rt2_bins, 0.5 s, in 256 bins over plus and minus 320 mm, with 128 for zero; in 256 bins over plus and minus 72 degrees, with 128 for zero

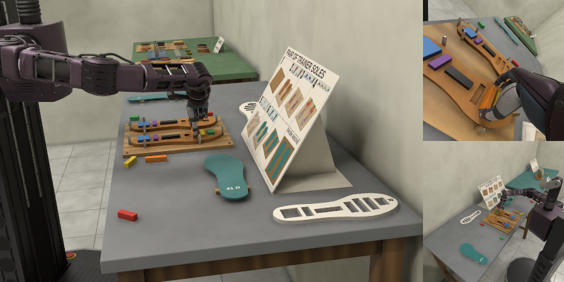R 525 8 41, 1 -4 -100, -34 94 -4, 37, tips 13 6 104, 13 72 105, 6 38 53, -9 36 47, -18 35 43. Base. Camera 888 -1312 502, -22 91 -34, 98 21 -5

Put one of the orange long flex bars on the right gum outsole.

0 128 128 126 137 115 127 186 128 127 128 128 129 128 128 128 128 128 128 128 128 128 128 128 128 128
